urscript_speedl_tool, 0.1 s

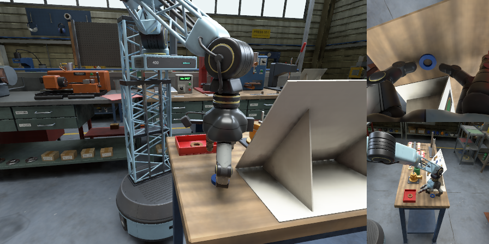R 97 262 402, 0 100 0, 16 0 99, 51, tips 0 -38 160, 30 124 157, 0 36 162, -30 124 157. Camera 287, 0 29 96, 100 0 0

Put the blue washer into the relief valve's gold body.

speedl(in_tool([0.002, -0.002, 0.044, 0.00, 0.00, 0.00]), a=5)
rq_move(170)
set_thumb([0.000, 0.000, 0.000])
set_index([0.000, 0.000, 0.000])
set_middle([0.000, 0.000, 0.000])
set_ring([0.000, 0.000, 0.000])
